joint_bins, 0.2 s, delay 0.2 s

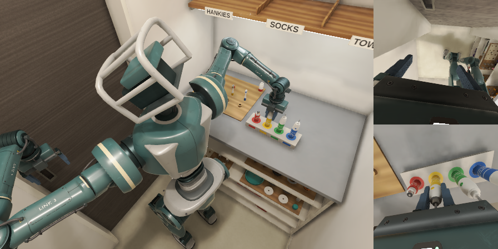R joints 104 61 93 119 -88 -73 -96, -106 -532 107, 0 -1 -100, -99 -11 0, 26. L joints 24 103 -14 123 -74 92 -151, 312 403 251, 0 0 -100, 0 -100 0, 110. Torso joints 397. Base. Camera -374 241 943, 51 -40 -76, -69 -72 -9

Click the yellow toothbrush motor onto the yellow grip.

128 129 130 127 129 131 128 1 127 128 129 128 128 129 129 255 128 128 128 128
